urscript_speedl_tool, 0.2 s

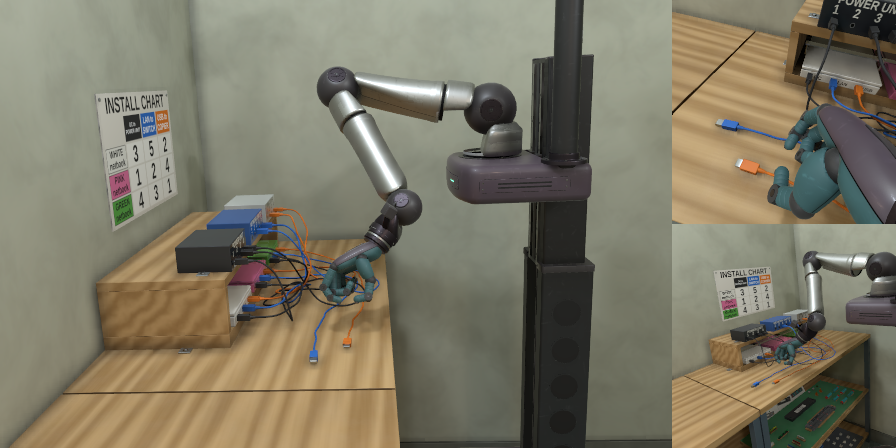R 4 433 1164, -5 87 -48, -99 0 10, 11, tips 17 29 106, 18 66 108, 6 44 74, -10 41 66, -21 39 59. Base. Camera 496, -1 22 97, 100 5 0

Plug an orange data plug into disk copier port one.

speedl(in_tool([-0.023, -0.002, 0.056, 0.06, 0.01, -0.10]), a=5)
rq_move(226)
set_thumb([0.000, 0.000, 0.000])
set_index([0.000, 0.000, 0.000])
set_middle([0.000, 0.000, 0.000])
set_ring([0.000, 0.000, 0.000])
set_little([0.000, 0.000, 0.000])
set_base([0.000, 0.000, 0.00])
